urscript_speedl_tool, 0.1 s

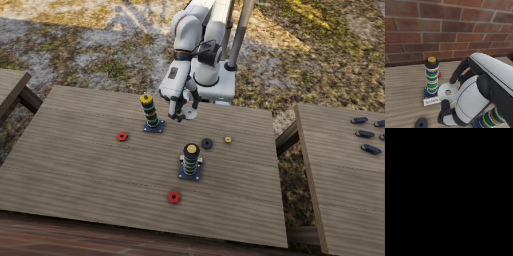R 12 579 390, 34 90 -28, -63 0 -78, 30, tips 23 31 158, 24 100 157, 9 64 89, -15 61 79, -31 60 72. Base. Camera 853, 3 87 49, 100 -4 0

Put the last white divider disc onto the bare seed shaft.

speedl(in_tool([-0.145, 0.069, -0.160, 0.04, -0.02, -0.09]), a=5)
rq_move(228)
set_thumb([0.000, 0.000, 0.000])
set_index([0.000, 0.000, 0.000])
set_middle([0.000, 0.000, 0.000])
set_ring([0.000, 0.000, 0.000])
set_little([0.000, 0.000, 0.000])
set_base([0.000, 0.000, 0.00])
